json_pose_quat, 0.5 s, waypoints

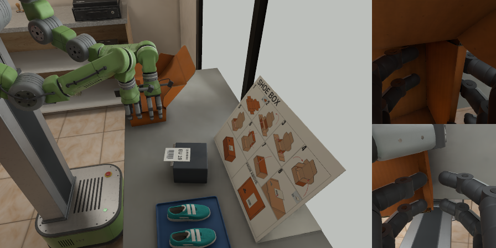R 408 -129 79, 4 16 -99, -5 -99 -16, 12, tips 18 -15 143, 18 13 144, -18 14 144, -18 -16 145. L 486 -99 43, 1 -26 -97, 5 -97 26, 34, tips 19 25 146, 18 -25 147, -18 -25 147, -18 25 147. Base. Camera 483 -938 658, 12 77 -63, 98 -18 -2
{"right": {"position": [0.408, -0.129, 0.079], "rotation": [0.080, -0.996, 0.026, -0.018], "gripper": 0.012, "thumb": [0.018, -0.015, 0.143], "index": [0.018, 0.013, 0.144], "middle": [-0.018, 0.014, 0.144], "ring": [-0.018, -0.016, 0.145]}, "left": {"position": [0.486, -0.099, 0.043], "rotation": [0.130, 0.991, 0.023, 0.001], "gripper": 0.034, "thumb": [0.019, 0.025, 0.146], "index": [0.018, -0.025, 0.147], "middle": [-0.018, -0.025, 0.147], "ring": [-0.018, 0.025, 0.147]}, "base": [0.000, 0.000, 0.000]}

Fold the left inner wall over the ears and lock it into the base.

{"right": {"position": [0.372, -0.126, 0.098], "rotation": [0.080, -0.987, 0.138, -0.034], "gripper": 0.034, "thumb": [0.018, -0.025, 0.147], "index": [0.018, 0.025, 0.147], "middle": [-0.018, 0.025, 0.147], "ring": [-0.018, -0.025, 0.146]}, "left": {"position": [0.485, -0.100, 0.076], "rotation": [0.130, 0.991, 0.028, 0.001], "thumb": [0.019, 0.026, 0.146]}}
